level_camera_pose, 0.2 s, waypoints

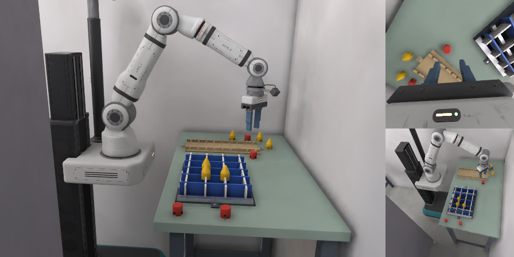R 240 326 1214, 0 100 -1, -68 -1 -74, 44. Camera 458, 1 27 96, 100 -2 0
R560581553500600499432499426044

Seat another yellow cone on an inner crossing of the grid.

R571581566501600500438500421044
